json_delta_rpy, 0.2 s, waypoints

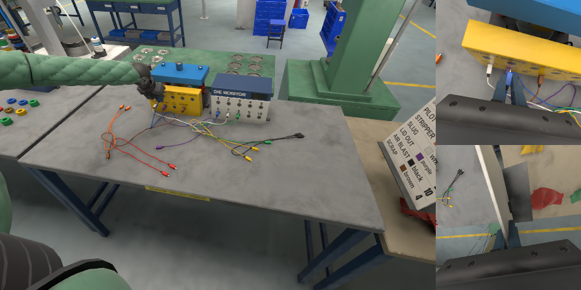R 775 -477 380, -3 20 -98, 13 -97 -20, 4. L 873 594 114, 50 6 -86, 13 -99 0, 12. Base. Head 19 45. Camera 141 27 669, 67 24 -71, 33 -94 0

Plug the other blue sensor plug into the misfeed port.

{"right": {"position": {"x": -0.1, "y": -0.1, "z": 2.8}, "rotation": {"roll": 0.4, "pitch": 0.1, "yaw": 0.0}, "grip": 0.00}, "left": {"position": {"x": 4.7, "y": 0.6, "z": 0.5}, "rotation": {"roll": 0.2, "pitch": 0.1, "yaw": 0.5}, "grip": 0.06}}
